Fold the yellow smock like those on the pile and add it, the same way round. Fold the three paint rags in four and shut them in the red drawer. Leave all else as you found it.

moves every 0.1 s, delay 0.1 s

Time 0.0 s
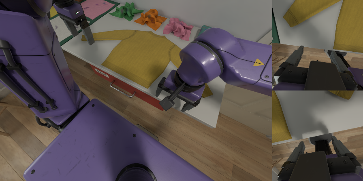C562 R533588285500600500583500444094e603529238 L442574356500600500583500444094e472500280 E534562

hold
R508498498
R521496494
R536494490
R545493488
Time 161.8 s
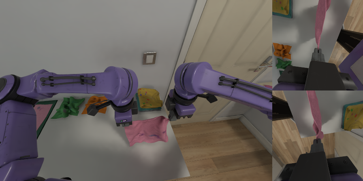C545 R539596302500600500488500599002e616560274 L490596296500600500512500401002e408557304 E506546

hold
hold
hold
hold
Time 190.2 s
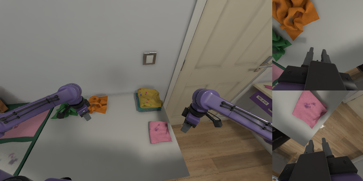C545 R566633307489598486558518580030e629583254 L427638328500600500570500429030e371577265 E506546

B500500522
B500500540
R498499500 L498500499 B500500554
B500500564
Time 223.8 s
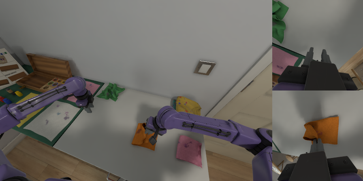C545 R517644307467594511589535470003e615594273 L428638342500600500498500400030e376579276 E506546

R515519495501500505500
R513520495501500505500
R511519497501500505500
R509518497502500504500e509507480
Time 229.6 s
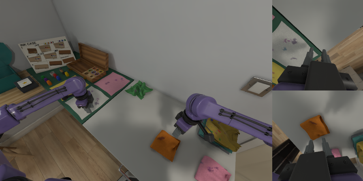C545 R552628298488599492582514555030e629581252 L428638341500600500499500400030e377579279 E506546

R500500500500499500500 L500500499 B500500580
Re499504501 B500500578
B500500573
B500500566
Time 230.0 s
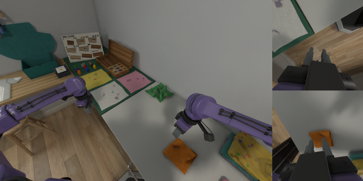C545 R552628298489599492582514556030e629581253 L428638341500600500499500400030e377578279 E506546

B500500558
L501499500 B500500549
B500500539
B500500527
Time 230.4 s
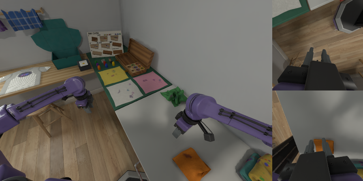C545 R552628298489599492582514556030e629581254 L428638341500600500499500400030e377579277 E506546

R501500499500501500500 L501500501 B500500515
L502500501500501500500 B503500505
B515500500
R501500501 B531500499
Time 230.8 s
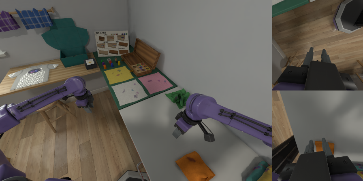C545 R552628298489599492582514555030e628581256 L428638342500600501498501400030e376579276 E506546

B544500500
B550500501
B548500501
B538500500
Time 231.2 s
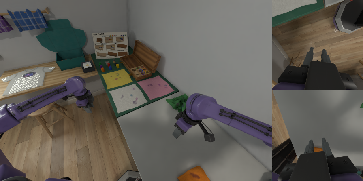C546 R552628298489599492582514555030e628581252 L428638341500600500498500400030e375578272 E506546

B522500500
R500498495 B508500497
B500500487
B499500472
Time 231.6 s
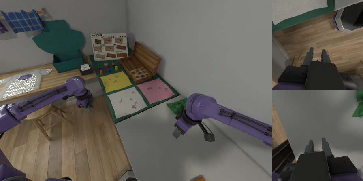C546 R553628298489599492582514555030e628581256 L428638341500600500498500400030e376579275 E506546

L502500501 B500500457
R502501502 B500500445
R502501501 B500500436
L501499499 B500500429
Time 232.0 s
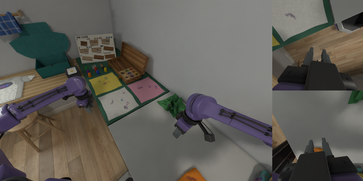C546 R553628298489599492582514555030e628581258 L428638342500600500498500400030e375579272 E506546

B500500425
B500500424
R501500500 B500500426
B500500431
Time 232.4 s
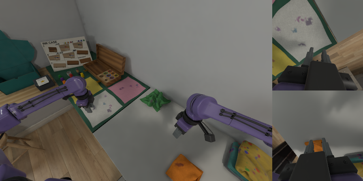C545 R553628298489599492582514555030e627581259 L428638342500600500498500400030e374579273 E506546

B500500439
R499499499 B500500450
B500500462
B500500476
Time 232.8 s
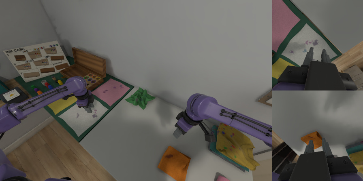C545 R553628298488599492582514555030e628581257 L428638342500600500498500400030e375579274 E506546

R499500501 L498500500
R498500501 L498500499
hold
hold
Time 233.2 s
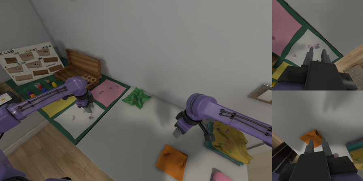C545 R553628298488599492582514555030e629581256 L428638342500600500498500400030e376579276 E506546

hold
hold
R489500509500499500500 L510500505500503500500
R477500519501498499500 L519500511500506500500
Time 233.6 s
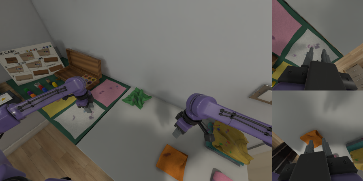C545 R552628298488599492582514555030e628581256 L428638342500600500498500400030e376579276 E506546

R467501527 L527501516500508500500
R465503531501498498500e470506544 L529502519500509500500
R463504532502497498500e467508542 L532502519501510500500
R462505533502496498500 L533501519501511500500
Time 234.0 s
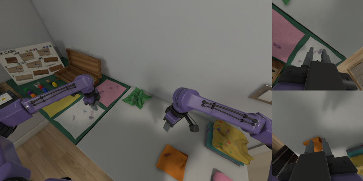C546 R541628308491599492581512557030e621582269 L438638347500600500487500401030e381579283 E506546

R462506534503496499500 L534502519501512500500
R463507536503497499500 L534504520501513499500e526508526
R464509537503497498500 L534505521501513499500
R465511538503496498500e458509526 L533506521501514499500
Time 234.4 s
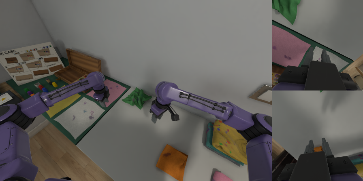C545 R529630319493600494579509561030e607584284 L449639354500600501474501403030e390581294 E506546

R467512537503496498500e458510522 L531506521501514500500
R470515536503496498500e459511518 L530508521501514500500
R474516535503496498500e462510514 L528509521501514500500
R477517534503496498500e463511511 L526510521501514500500
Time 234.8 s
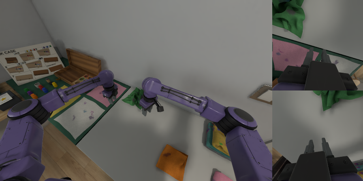C545 R517634333497600496576505565030e591587293 L461641361501600501458501409030e401584302 E506546

R480518532503496498500 L523510520501514500500
R483519530503496498500 L521510519501514499503
R487520527503496499500 L518511518501514499500
R489520525503496499500 L515512518502513500500
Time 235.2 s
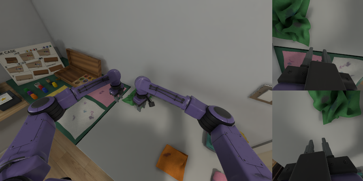C545 R509642346500600499572501569030e578590297 L471646369501600501440501420033e412586307 E506546

R493520523503497499500 L513516518502509500500
R495522521502497499500e478510500 L511519517e524512505
R498526520e481511498 L508524513
R500529517e482514497 L506526509
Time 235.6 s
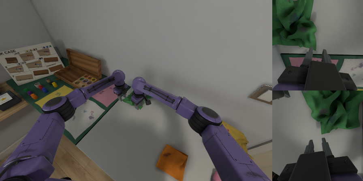C545 R506650354502600501569498572030e568592298 L476652376502600502432502427033e421589310 E506546

R501530512 L503525505
R502527507 L500522503
R503519505 L499515501
R505509506 L499507500500500500500
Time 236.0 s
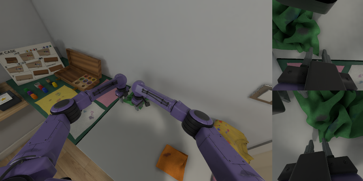C545 R506660359502600501569498573030e562597297 L477661378502600502432502426033e426593310 E506546

R505503507501500500500 L500502500
R505501507 L500502500
R503504505 L501504500
R502507502 L500505500
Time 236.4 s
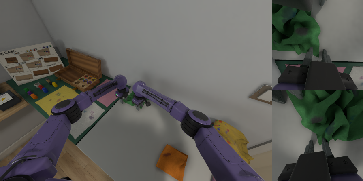C545 R508661361502600502569498573030e561597297 L477662378502600502432502426033e427594310 E506546

L500504500
hold
hold
R500497500
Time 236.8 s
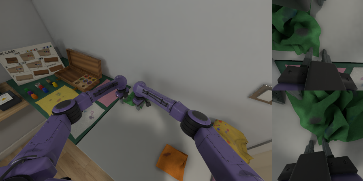C545 R508662362502600503569497573030e561597297 L477663378502600502432503426033e427594310 E506546

R501490501
R504488504501500499500
R506492507502500498500
R505502506502500498500e499502499
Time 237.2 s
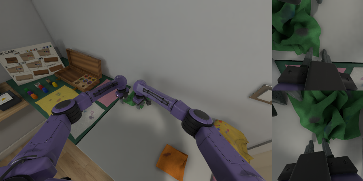C545 R509659362503600503569496573030e562596297 L477663378502600502432503426033e427594310 E506546

R502508503e497506498
R501512501
R500511500
R500508501
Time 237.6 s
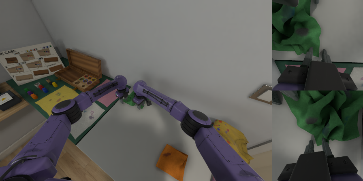C545 R510662363504600504569494572030e561597297 L477663378502600502432503426033e427594310 E506546

hold
hold
hold
R501503501500500500497 L501503500499500500497
R502503502 L501503501499500500492
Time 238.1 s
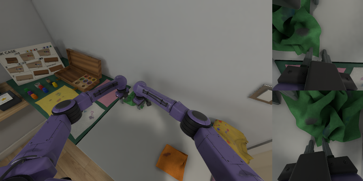C545 R510662364504600505569494573030e561597297 L477663378502600502432503426032e427594310 E506546

R502503503500500500495 L502503502
R503503503500501500490 L502503502500500501492
R502503503 L502503503
R503503502499500500493 L501503503500500500496
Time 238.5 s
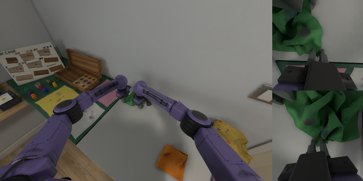C545 R510662364504600505569493572017e561597297 L478663379502600502433503426017e428594310 E506546

R503503503 L501503503
R502504502499500500497 L501503502499500500495
R502504503 L502503502
R503504502500500500497 L502504503500500501497
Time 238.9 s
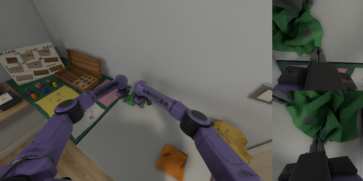C545 R511662365504600505569494572006e560597297 L478663379502600502433503426008e429594311 E506546

R503504503 L502504503
R503504503500500500505 L501504503500500500504
hold
hold
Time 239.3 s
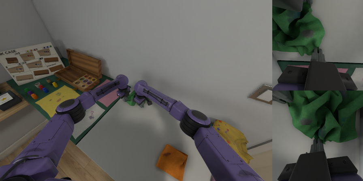C545 R512662366504600505569493572003e560597297 L479663380502600502433503426004e431594311 E506546

hold
R501504501499500500495 L500504501499500500495
hold
hold
hold
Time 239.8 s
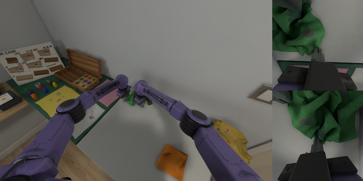C545 R512662366504600505569494572000e560597297 L479663380502600502433503426002e431594311 E506546

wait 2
R501498501500500500512
R501491500500500500528
R502482496
R502475490499500500504e518495501
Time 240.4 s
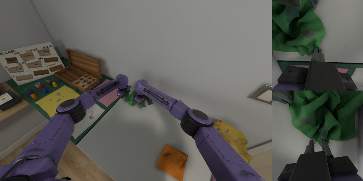C545 R512660365504600505569493572028e561596297 L479662380502600502433503426002e431594311 E506546

R503472483498500501500
R503473481497500503500
R503482486
R502492493498500501500
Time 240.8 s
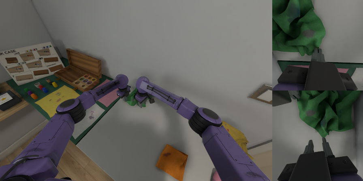C545 R513650359502600504569496572032e569594298 L479662380502600502433503426002e431594311 E506546

hold
hold
hold
hold
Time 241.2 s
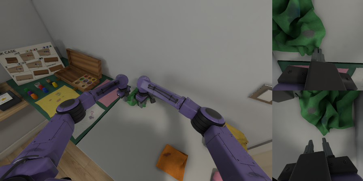C545 R513649358502600502569497572032e571593297 L479662380502600502433503426002e431594311 E506546

hold
R500501502
hold
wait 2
R499501499500500500528
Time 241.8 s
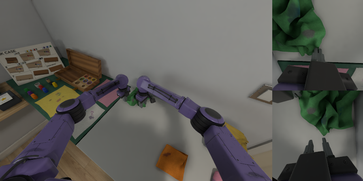C545 R513649358502600502569497572032e571593298 L479662380502600502433503426002e431594311 E506546

R499501498500500500540
R499501499500500500532
hold
hold
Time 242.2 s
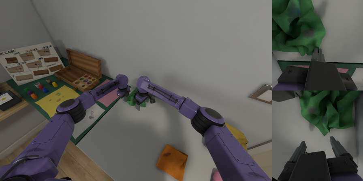C545 R513649358502600502569497572085e571593297 L479662380502600502433503426002e431594311 E506546

hold
hold
R499501504498496501490
R498503507497491502475
R497505510496487503500
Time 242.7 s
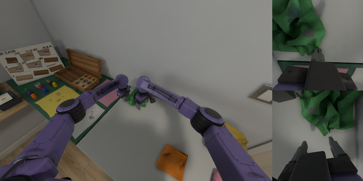C545 R513650359501600501567498574062e571593298 L479662380502600502433503426002e431594311 E506546

R497508511495485503484
R497510510495484503500e477504501
R497512509495483503486e476504499
R498513506495483503500e477503499
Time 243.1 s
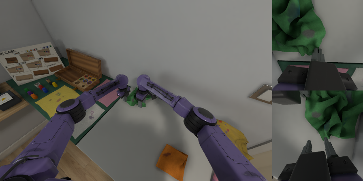C545 R512652362498600495551506586031e564593298 L479662380502600502433503426002e431594311 E506546

R499514504495484503500
R499515502497489502500
R499517501
R500517501
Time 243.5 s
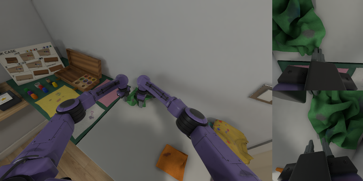C545 R511657363496599488535512593030e556594298 L479662380502600502433503426002e431594311 E506546

R500515500
R500510498
R499505495
R498504492
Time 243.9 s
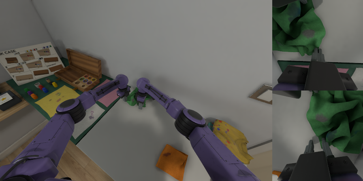C545 R511661363496599489535511593030e555595297 L479662380502600502433503426002e431594311 E506546

R496504489
R496504486
R495504484e514511497
R496504484
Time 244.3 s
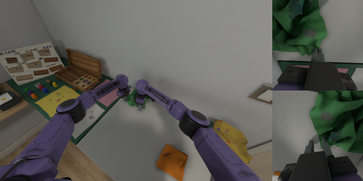C545 R510661359496599490535511593030e559597297 L479662380502600502433503426002e431594311 E506546

R496504486
R497504489
R498502492498500501510
R499495495
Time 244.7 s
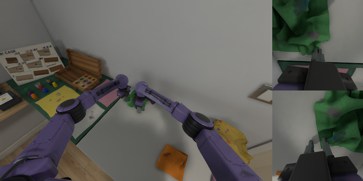C545 R508662355496599490535511593030e564600296 L479662380502600502433503426002e431594311 E506546

R501486498500501500524
R504478500506504497500
R507474499511507496500e524492501
R506482499509506496500
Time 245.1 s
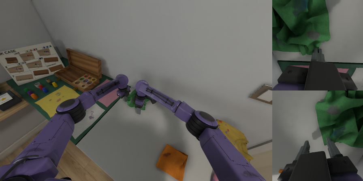C545 R509656353498600494537506592059e567598296 L479662380502600502433503426002e431594311 E506546

hold
R501499501
hold
R500500500
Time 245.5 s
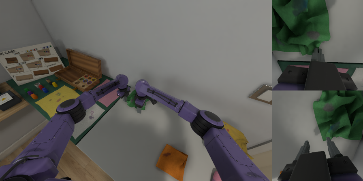C545 R510653353500600500541500591059e572597296 L479663380502600502433503426002e431594311 E506546

hold
R500501501500500500486
R501503506501499500500
R503505511502498500467
R504507514502496499500
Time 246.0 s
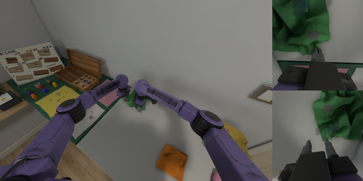C545 R510653353500600500541500591045e572597296 L479663380502600502433503426002e431594311 E506546

R504509514502495499483
R503512512503495499500
R503514509503496499500
R501515505502497499500e496508498
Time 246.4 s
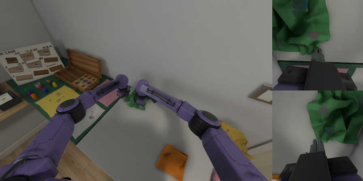C545 R512656358501600504535496593005e570597296 L479663380502600502433503426002e431594311 E506546

R501515503e497509497
R500515501
R500513501500500500504
R500509502
